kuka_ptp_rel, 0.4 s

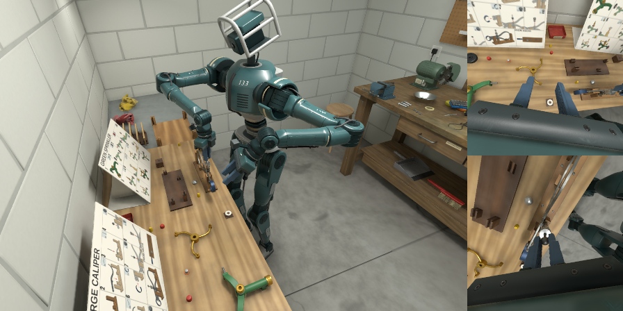R joints 95 6 -105 105 -89 75 164, 335 47 166, 0 0 -100, -91 -41 0, 14. L joints 119 99 -116 127 -90 50 -2, 424 335 283, 59 -36 -72, -52 -86 0, 41. Torso joints 498. Base. Camera 822 936 896, -48 -66 -58, -80 60 -2

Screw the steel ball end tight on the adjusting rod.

R: PTP_REL {A1 0.01, A2 0.01, A3 0.01, A4 0.01, A5 -0.01, A6 -0.03, A7 0.05}
R: GRIP(29.9)
